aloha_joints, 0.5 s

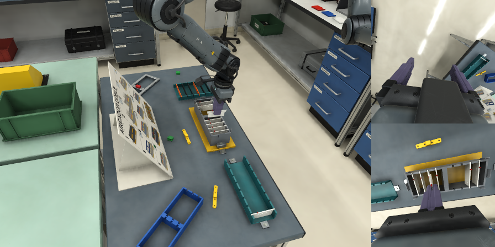R joints 15 75 -107 128 -2 -57 24, 29 -315 971, -3 -8 -100, -95 32 0, 2. L joints 25 -10 -42 87 22 -114 21, 461 -53 1154, 0 0 -100, 0 -100 0, 94. Torso joints 698. Base. Camera 625 -867 1631, -61 42 -67, 55 83 1
[0.434, -0.181, -0.726, 1.525, 0.391, -1.997, 0.371, 1.00, 0.262, 1.301, -1.862, 2.227, -0.028, -0.993, 0.425, 0.02, 0.698, 0.000, 0.000, 0.000]

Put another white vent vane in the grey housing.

[0.435, -0.182, -0.726, 1.524, 0.391, -1.996, 0.371, 1.00, 0.128, 1.145, -2.114, 2.180, 0.673, -1.063, -0.014, 0.00, 0.697, 0.000, 0.000, 0.000]
